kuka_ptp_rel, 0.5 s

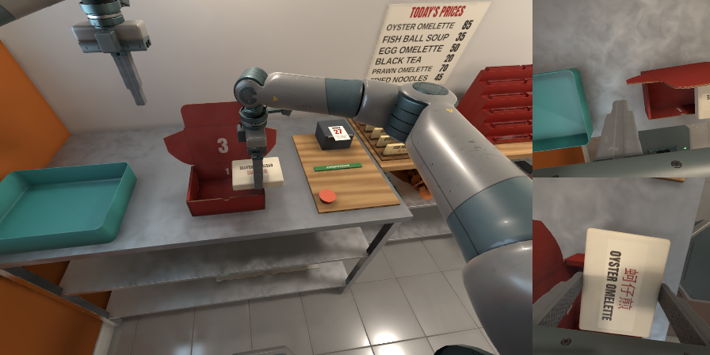R joints 87 19 -88 91 -93 92 -18, 629 -45 946, 0 -1 -100, -100 1 0, 109. L joints 109 29 -95 68 103 -100 38, 723 241 1148, 0 0 -100, -1 -100 0, 0. Torso joints 703. Base. Head -7 46. Camera 138 -10 1429, 69 -9 -72, -13 -99 0

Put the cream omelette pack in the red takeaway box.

R: PTP_REL {A1 -0.32, A2 -10.83, A3 -0.26, A4 -12.22, A5 -0.55, A6 -0.59, A7 -1.61}
R: GRIP(106.8)
L: PTP_REL {A1 0.01, A2 -0.03, A3 0.01, A4 0.03, A5 0.00, A6 -0.02, A7 0.06}
L: GRIP(0.2)
